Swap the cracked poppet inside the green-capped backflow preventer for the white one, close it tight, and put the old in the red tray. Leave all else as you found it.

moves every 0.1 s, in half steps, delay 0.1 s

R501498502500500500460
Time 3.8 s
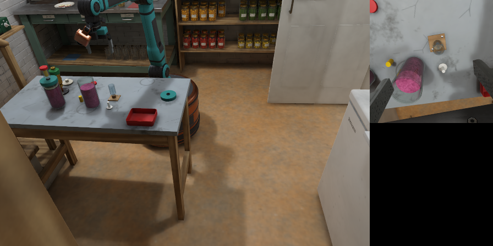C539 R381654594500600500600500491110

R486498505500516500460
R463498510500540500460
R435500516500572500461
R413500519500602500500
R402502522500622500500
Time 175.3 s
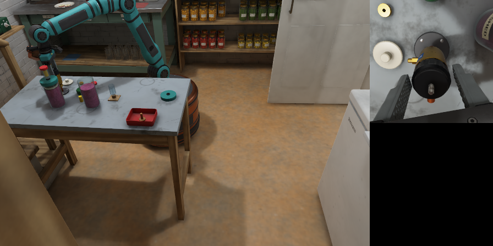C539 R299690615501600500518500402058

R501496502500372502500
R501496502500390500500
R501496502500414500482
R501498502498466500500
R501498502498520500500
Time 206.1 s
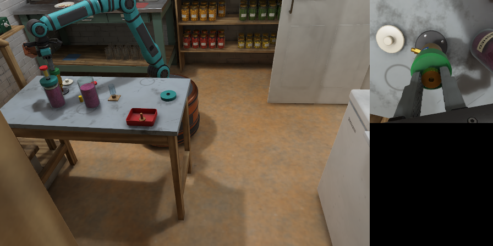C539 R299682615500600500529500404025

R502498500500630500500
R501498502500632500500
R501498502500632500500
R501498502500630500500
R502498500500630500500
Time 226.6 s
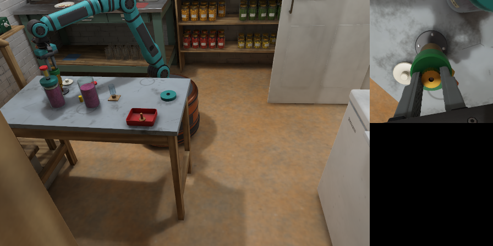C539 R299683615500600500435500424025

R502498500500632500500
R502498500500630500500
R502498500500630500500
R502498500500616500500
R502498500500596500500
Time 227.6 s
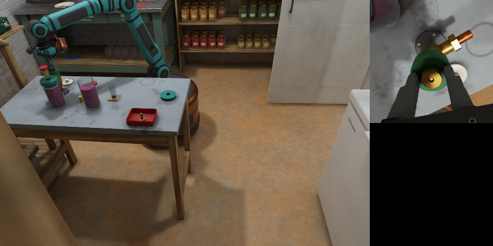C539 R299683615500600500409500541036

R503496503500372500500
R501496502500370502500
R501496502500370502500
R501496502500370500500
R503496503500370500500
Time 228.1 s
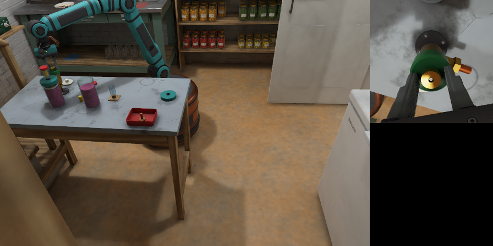C539 R299683615500600500414500449036

R504498501500370500500
R504496501500370502500
R502496500498370501500
R501496502498370500500
R501498502500370500500
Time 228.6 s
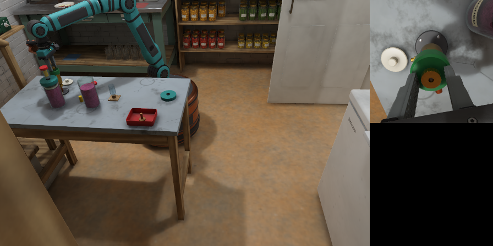C539 R299683615500600500497500400036

R501498502500370500500
R502496500500370500500
R501496502498370500500
R503496503498384500500
R503498503498404500465
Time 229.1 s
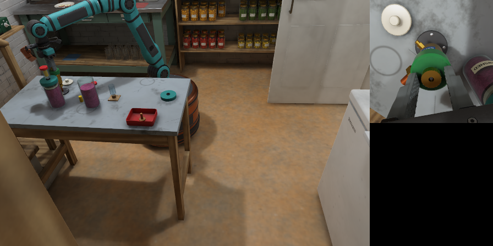C539 R299683615500600501583500444036

R501496502500450500500
R502498500500504500500
R502498500500558500500
R502498500500598502500
R502498500500622502500
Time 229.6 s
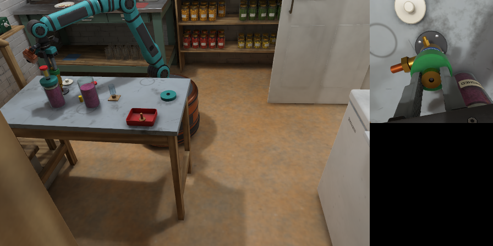C539 R299683615501600500595500468025

R502498500500630500500
R502498500500632500500
R501498502500632500500
R501498502502632500500
R501498502502630500500
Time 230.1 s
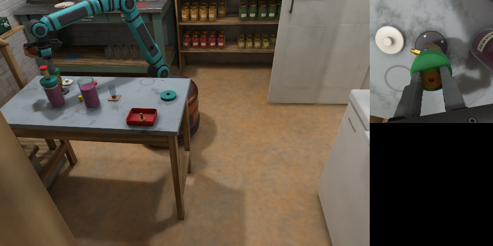C539 R299683615500600500527499404025

R501498502502630500500
R501498502502630500500
R501498502502632500500
R501498502502626500500
R501498502500616500500
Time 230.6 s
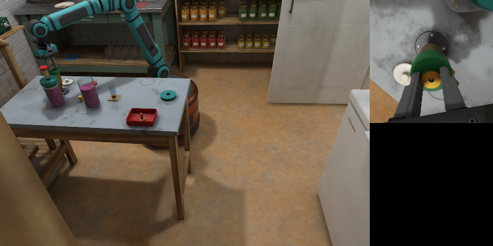C539 R299683615500600500433500425025

R501498502500604500500
R502496500500592500500
R502496500500582500500
R502496500500576500500
R501496502500570500500
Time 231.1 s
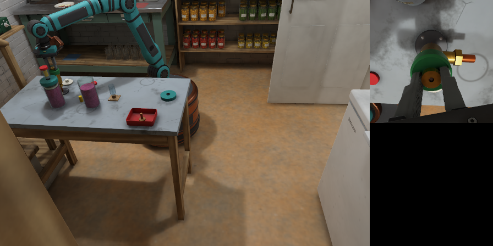C539 R299683615500600500400500493025

R501496502500564500500
R501496502500548500500
hold
R501496502498510500500
hold
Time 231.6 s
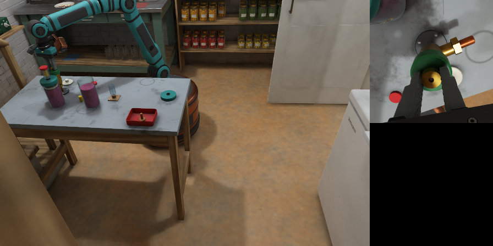C539 R299683615500600501406500534025

hold
R501496502500496500511
R501496502500478500500
R502498500500454500500
R504498501500430500500
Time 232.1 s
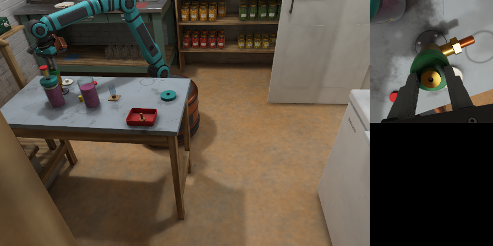C539 R299683615500600500405500532035

R504498501500418500500
R504496501500418502500
R501496502500432502465
R501496502500478500500
R501498502500526500500
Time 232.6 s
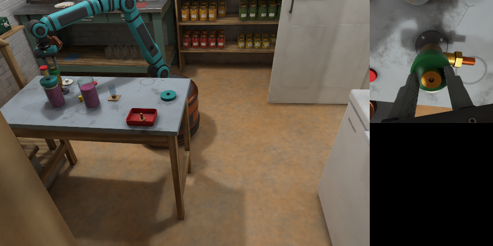C539 R299683615500600500403500476030

R502498500500558500500
R502498500500564500500
R502498500500548500500
hold
hold
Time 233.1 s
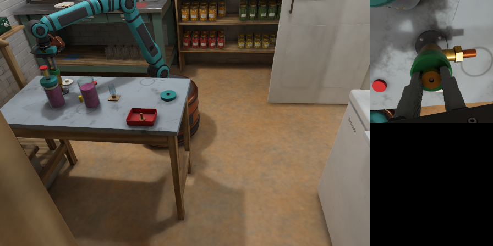C539 R299683615500600500400500506025

hold
hold
R501496502500502500519
hold
hold
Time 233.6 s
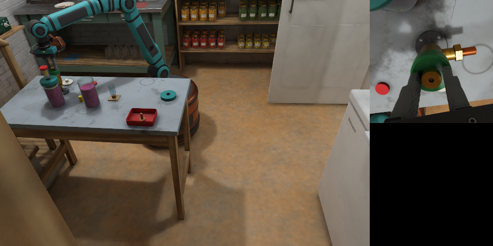C539 R299683615500600500400500509041

hold
R503484503
R503462503
R503432503
R502402500
R502396500
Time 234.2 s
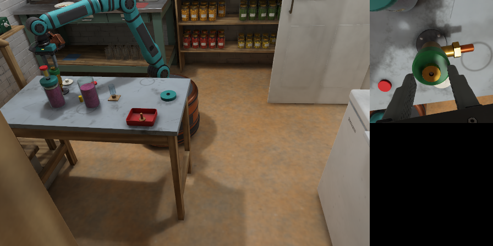C539 R299678615500600500400500510044

R502412500
R501442502
R501470502
hold
hold
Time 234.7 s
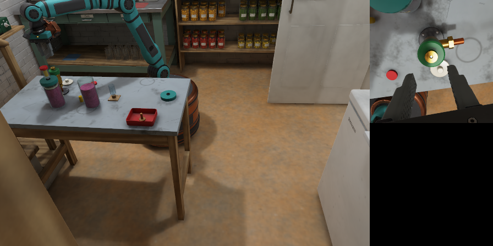C539 R299661615500600500400500510044

hold
hold
hold
hold
hold
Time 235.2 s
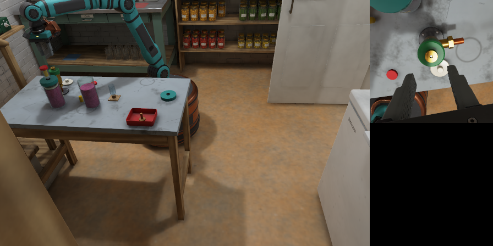C539 R299661615500600500400500510044

hold
hold
hold
hold
hold
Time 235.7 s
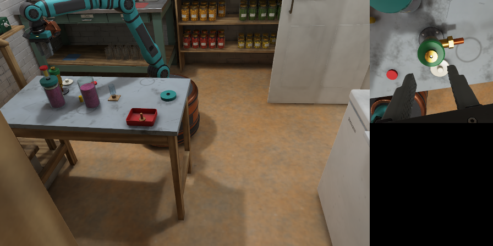C539 R299661615500600500400500510044

done
